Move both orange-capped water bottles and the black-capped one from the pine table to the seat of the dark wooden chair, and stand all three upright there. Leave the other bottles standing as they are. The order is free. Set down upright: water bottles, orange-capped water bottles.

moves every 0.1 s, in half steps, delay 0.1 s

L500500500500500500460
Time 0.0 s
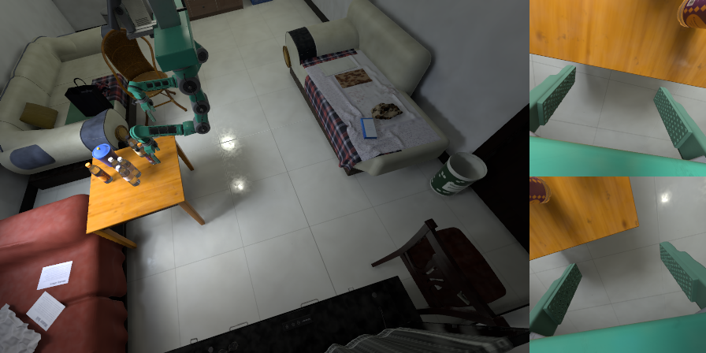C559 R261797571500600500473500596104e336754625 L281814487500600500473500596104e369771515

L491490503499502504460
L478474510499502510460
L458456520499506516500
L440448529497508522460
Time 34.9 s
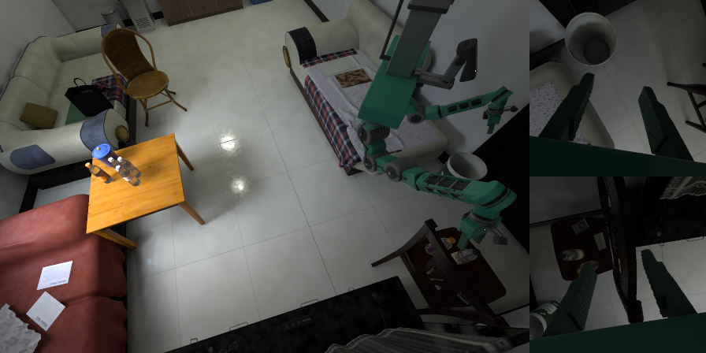C559 R663734299513592464406501467057e631739389 L810794481536592483457500410058e718793524

B479472480
B476468478
B473465476
B471463474
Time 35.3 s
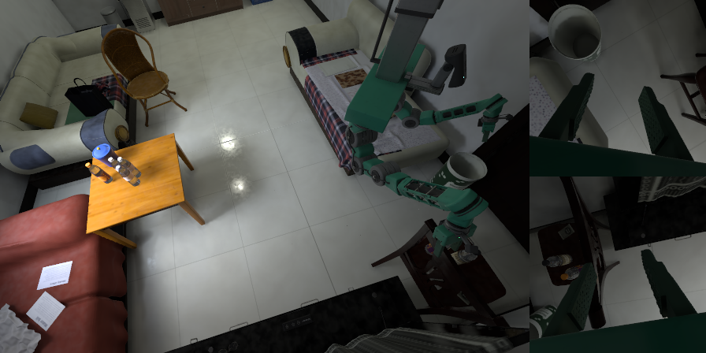C559 R642734294512592463404501471057e611739384 L798794468535592482452500412058e706793514

B470460472
B468458470
B465455467
B462452465
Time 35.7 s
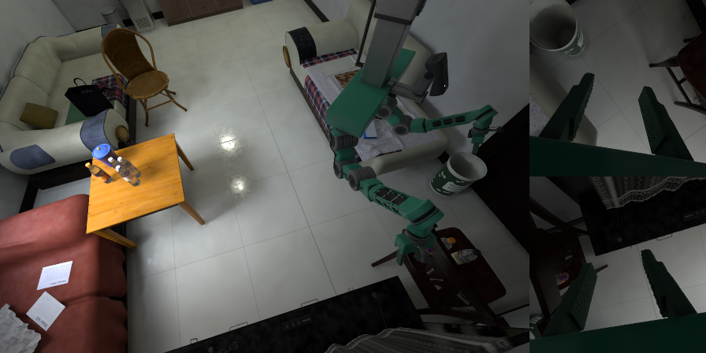C559 R602734286509592462402501480057e583739379 L773794445533592479445500417058e688793501

B461450465
B459448463
B458447462
B457445461
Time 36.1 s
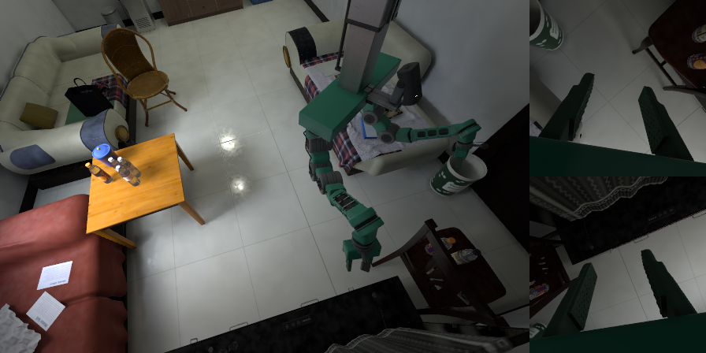C559 R555734281504592461400501490057e546739376 L741795422530592475436500423058e664793486

B456444460
B455442459
B453441457
B453441457
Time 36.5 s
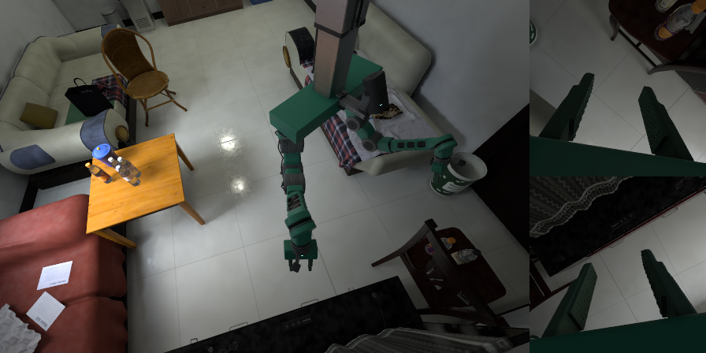C559 R509734282500592461400501501057e504739378 L709794403528592472429500430058e634793473

R499500502 B452440457
B452439457
B453440457
B452439456
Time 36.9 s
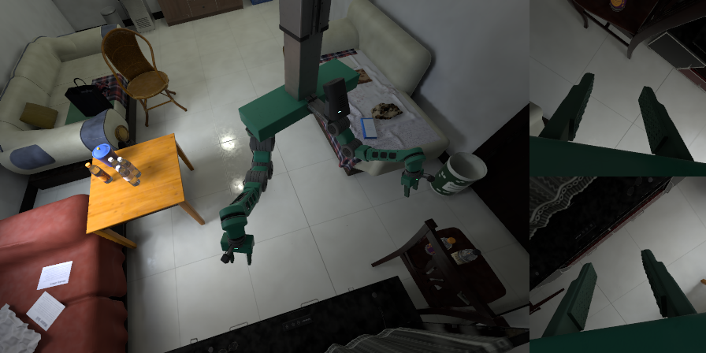C559 R445734291495592462401501515057e460739385 L661795382523592469419500441058e601793463

B452440457
B452440457
B453441458
B454441458
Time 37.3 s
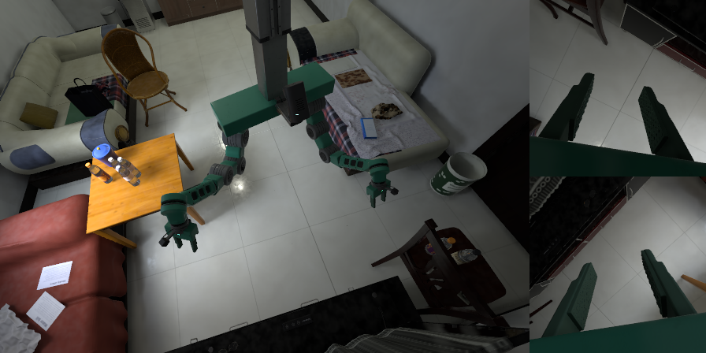C559 R390734306490592463404501527057e416739397 L615795369519592466412500452058e566793457

B455442458
B456444460
B457446461
B458446462
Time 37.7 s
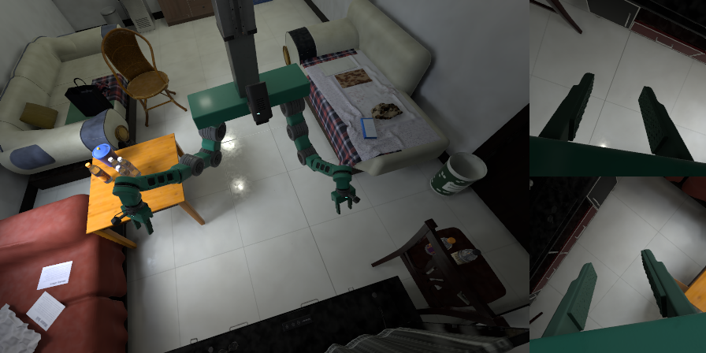C559 R339733327485592464408501539057e377739415 L570795362515592464407500463058e533793455

B460449463
B462451465
B463453467
B465455468
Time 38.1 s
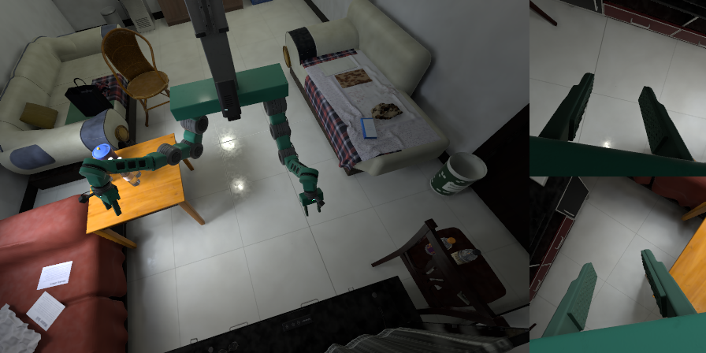C559 R297734351482592466413501549057e344739434 L530795360511592462404500473058e503793457

B468458470
B470461472
B472463474
B474466476
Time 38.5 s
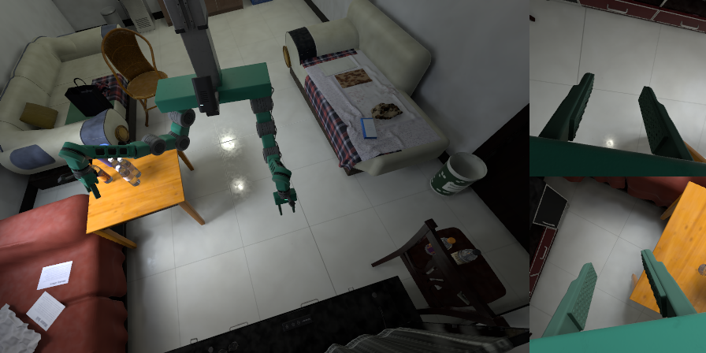C559 R264734375479592468417501556057e318739453 L497795363507592462402500482058e479793462

B477469478
B479473481
B482476484
B485480486
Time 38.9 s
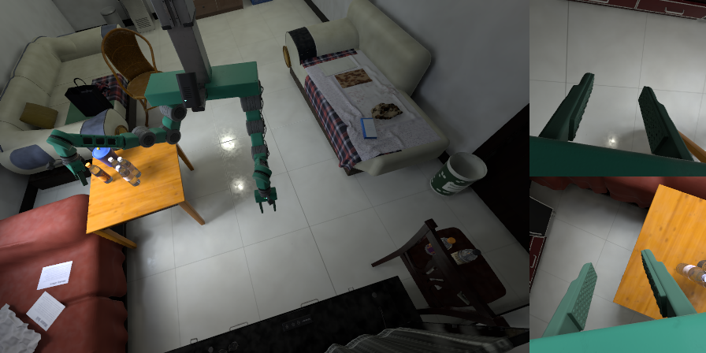C559 R241734393477592469421501562057e300739468 L473795366505592461401500488058e461793466

B488483488
B490487490
B493490493
B495494496
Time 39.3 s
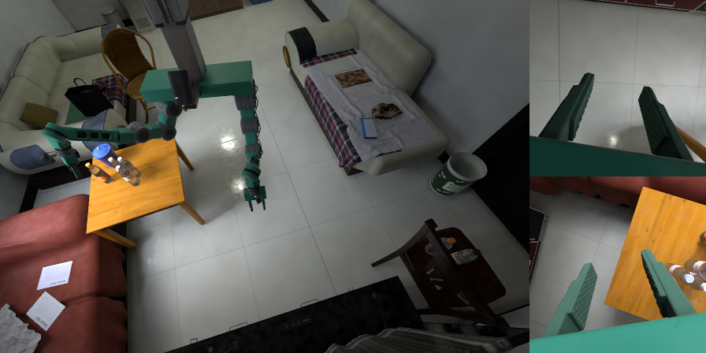C559 R230734403476592470423501564057e291739476 L461795369504592461400500492058e452793469

hold
hold
hold
hold
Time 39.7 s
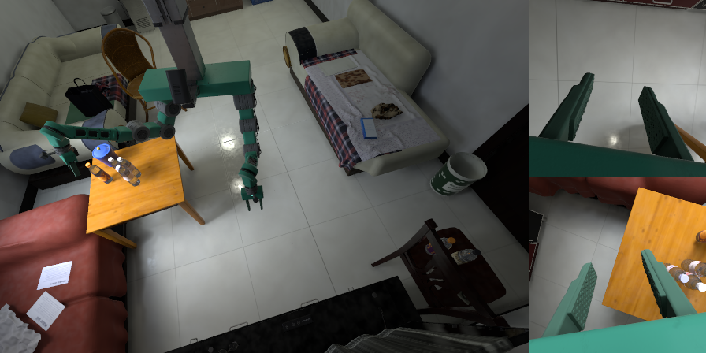C559 R227734407475592470424501565057e289738478 L458795370503592461400500493058e450793470

hold
hold
hold
hold
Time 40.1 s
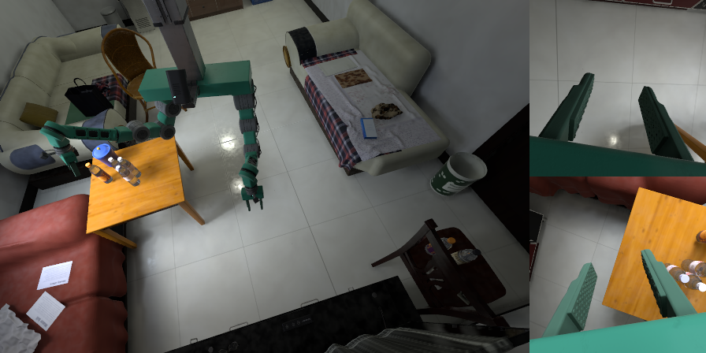C559 R227734407475592470424501565057e289738478 L458795369503592461400500493058e450793470

R482514509500504500500
R462530522500508500500e489516513
R442548536500512500500e487522521
R431556545500514500500e480534523 Le501500498
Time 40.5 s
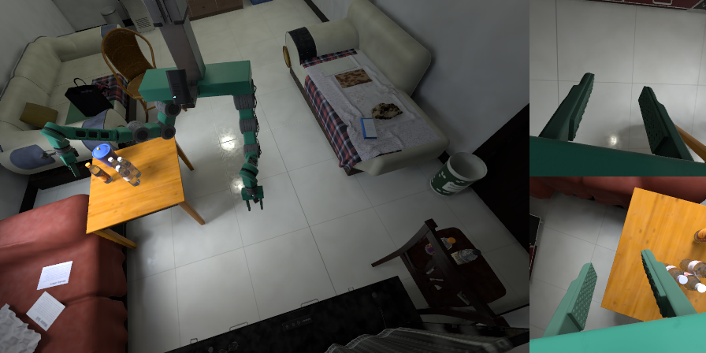C559 R224737408475592471426501567057e288740479 L458794369503592461400500493058e450793470

R423566551500516500500e474544521 Le500498500
R419568556500518500500
R423566559500518500500
R421568563500518500500
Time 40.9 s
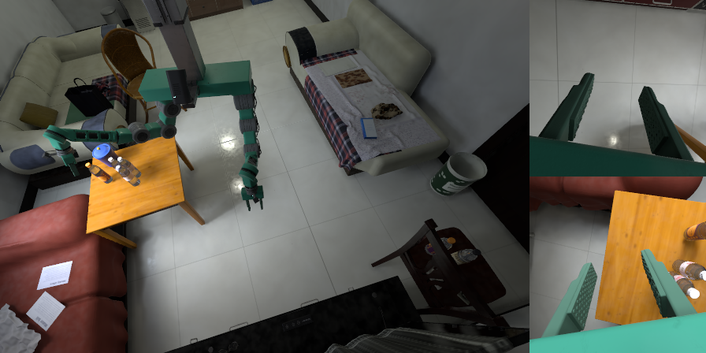C559 R207751420471592474435501576057e283748484 L458794369503592461400500493058e450792470

R425566566499518502500
R426568569501518503500
R429566572501518503500
R431564573500518500500
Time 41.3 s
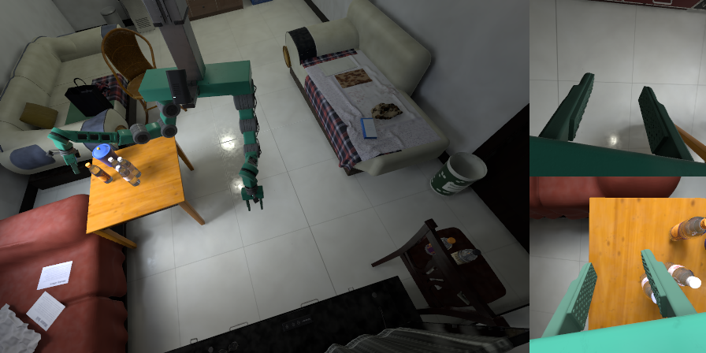C559 R191765433468592478445500583057e279756490 L458794369503592461400500493058e450793470

R432566577500518500500
R436566578500518500500
R439566579499518502500
R441566582499518502500
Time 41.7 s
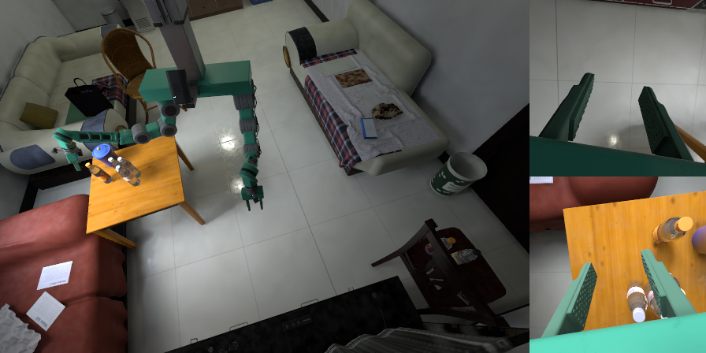C559 R177778449466592483456501590057e275763496 L458794369503592461400500493058e450793470

R442566584502516501500
R446562584502516501500
R452558579500516500500
R458554575499514502500
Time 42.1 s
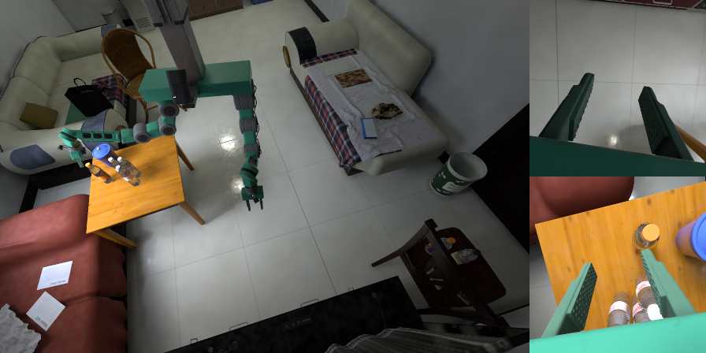C559 R166791466464592487467500594057e272768502 L458794369503592461400500493058e450793470

R469542559499512502500
R479530541500508500500
R489514522
hold
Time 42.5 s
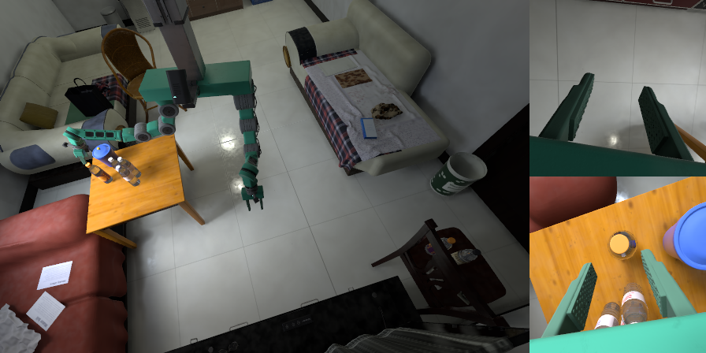C559 R160799477463592489474500596057e270771507 L458794369503592461400500493058e450793470

hold
R500500500
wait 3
R499500502
hold
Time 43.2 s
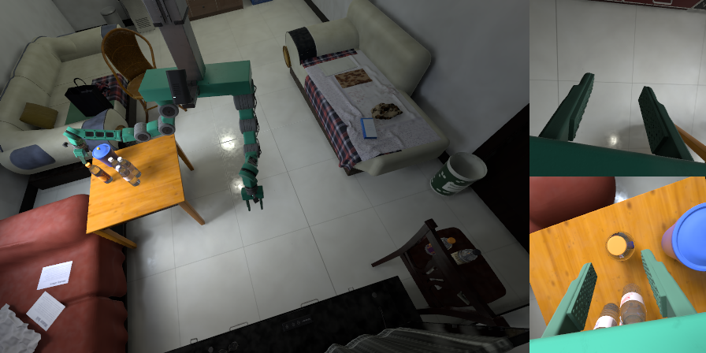C559 R159799477463592490474500596057e270771507 L458794369503592461400500493058e450793470

hold
hold
R494514498
R487530496
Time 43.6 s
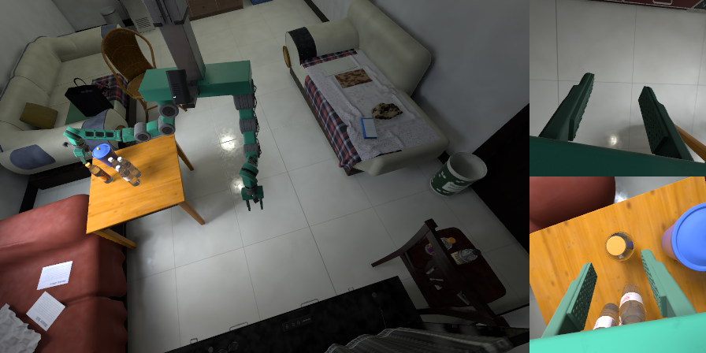C559 R159799477463592490474500596057e270771507 L458794369503592461400500493058e450793470

R479550493500502500500
R475556492
R477554493
R483546495499500502460
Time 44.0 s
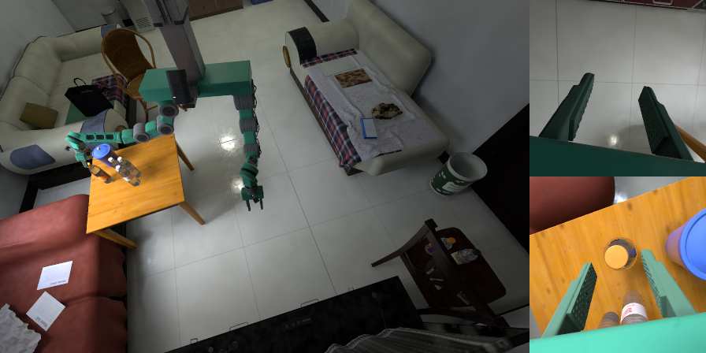C559 R155809476463592490475500597057e268772506 L458794369503592461400500493058e450793470

R486530498499500502460
R492520500500500500460
R496506499
R500504500500500500460
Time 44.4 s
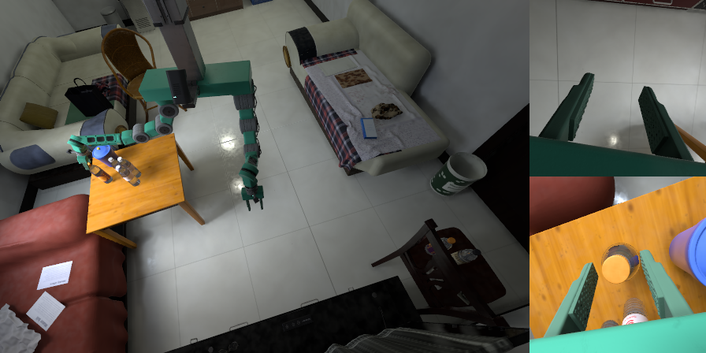C559 R153815475462592490475500597054e267773506 L458794369503592461400500493058e450793470

R500500500500500500460
R500500500500500500462
hold
hold
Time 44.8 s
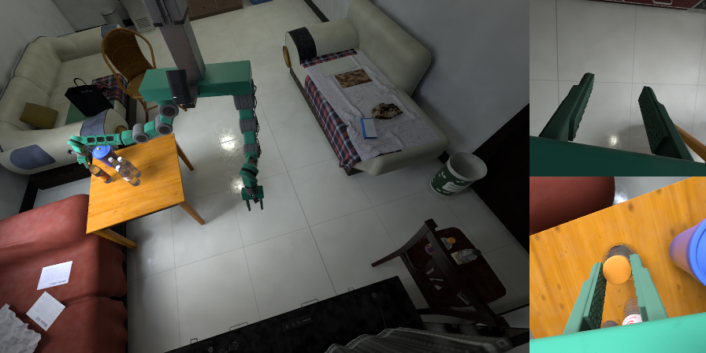C559 R153815475462592490475500597030e266773506 L458794369503592461400500493058e450793470

hold
hold
R500484500
R503470499
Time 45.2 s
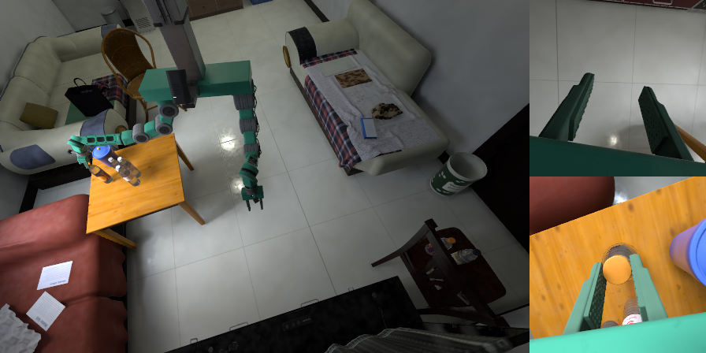C559 R153815475462592490475500597030e267773506 L458794369503592461400500493058e450793470

R511446485499496502500
R523436467499494502500e514486490 Le501500498
R547436445499490502500
R568448429500486500500
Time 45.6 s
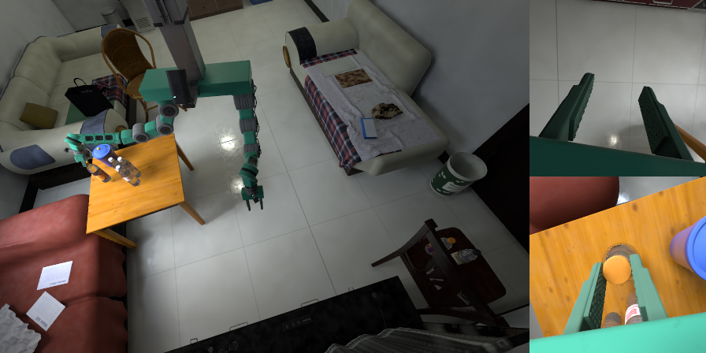C559 R155808473462592489473500596030e268771505 L458795370503592461400500493058e450793470

R582462421500484500500
R585472422500482500500
R589476425500482500500
R590478428500482500500
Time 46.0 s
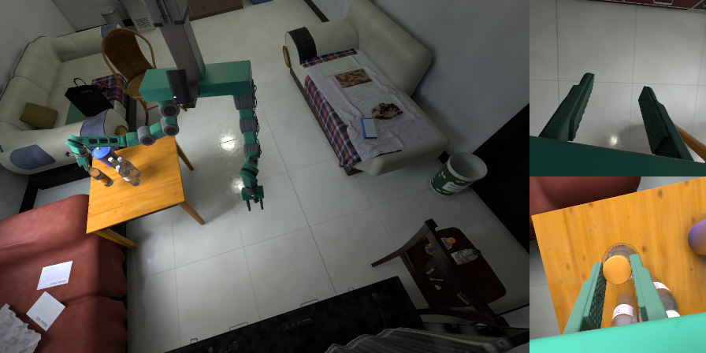C559 R173799456464592485461499592030e276774501 L458794369503592461400500493058e450793470

R596482429500482500500
R598486434498480499500
R601488440498480499500
R602488444500480500500
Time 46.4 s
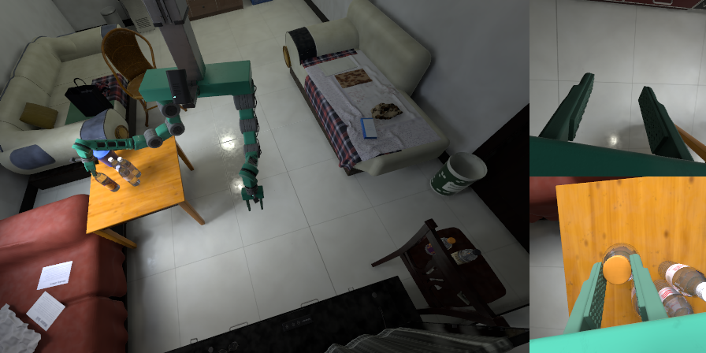C559 R190797445466592481451500587030e286779499 L458794369503592461400500493058e450793470

R605488447500480500500
R608490450500480500500e556518507
R611492455498480499500e557516512
R613494462500480500500e558514516 Le499500502
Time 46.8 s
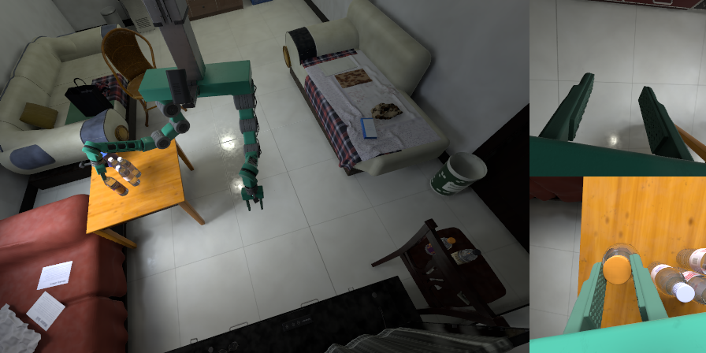C559 R214795433469592477438499579030e297783499 L458794369503592461400500493058e450793470

R615494469500478500500e555518519
R613494473500478500500e552518521
R616494478498478499500e552516527
R616494484500478500500e553512531
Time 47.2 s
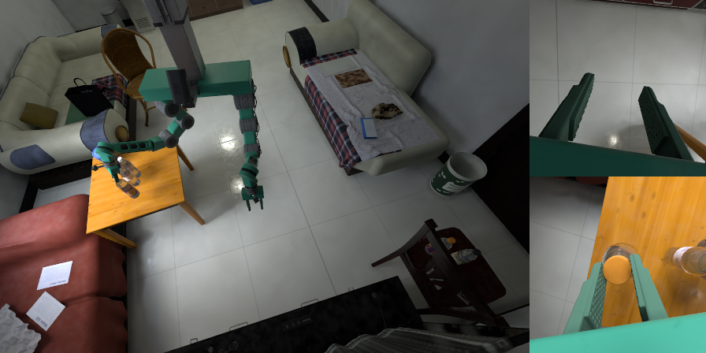C559 R238794427473592472427499569030e308786502 L458795369503592461400500493058e450793470

R618496491500478500500e551512537
R619498496500478500500e548512540
R611498501499478497500e543510543
R599496506501480498500e535508541
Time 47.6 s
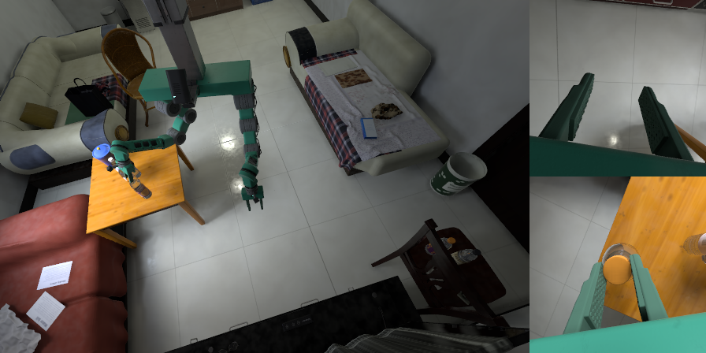C559 R262794426477592468418499557030e319789509 L458795369503592461400500493058e450793470

R577496508500484500500e527506536
R555498507500488500500e518504529
R530498505e509502518
Re502500507
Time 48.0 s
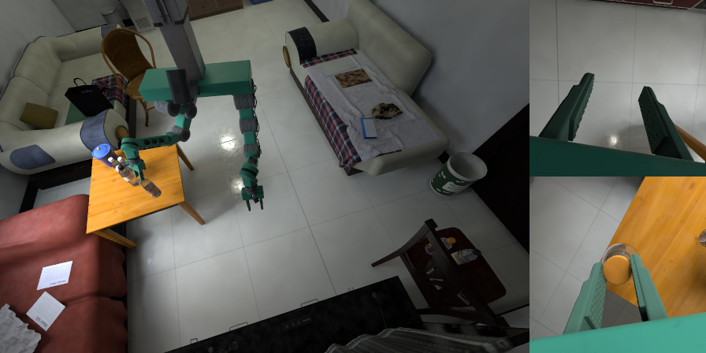C559 R275794427481592466413499549030e325790516 L458795369503592461400500493058e450793470

hold
hold
hold
B501501501
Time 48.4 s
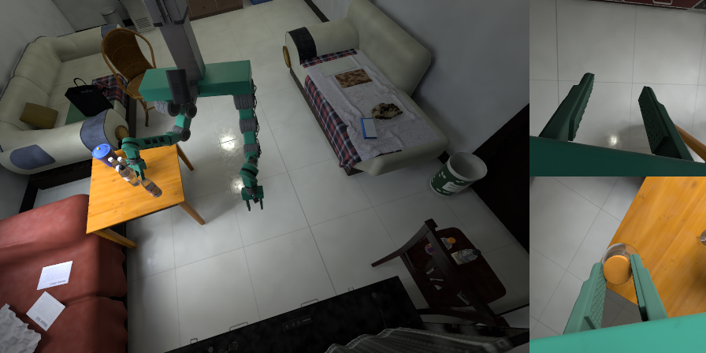C559 R277794428481592466412500548030e325790517 L458794369503592461400500493058e450793470

B504502505
B509504511
B514507518
B519510524
